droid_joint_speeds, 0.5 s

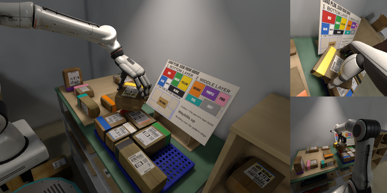R joints 14 8 99 -52 64 49, 610 -225 216, -2 1 -100, 43 -90 -2, 129, tips 20 -11 177, 30 140 178, 6 140 178, -17 140 173, -39 137 151. Torso joints 476. Base. Camera 67 -735 625, 68 53 -51, 65 -76 8

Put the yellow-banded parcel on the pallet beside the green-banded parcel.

[0.38, 0.15, -0.17, -0.02, 0.02, 0.00, 0.17, 0.000, 0.000, 0.000, 0.000, 0.000, 0.000, 0.000, 0.000, 0.000, 0.000, 0.000, 0.000, 0.000, 0.000, 0.000, 0.000, 0.000, 0.000, 0.000]
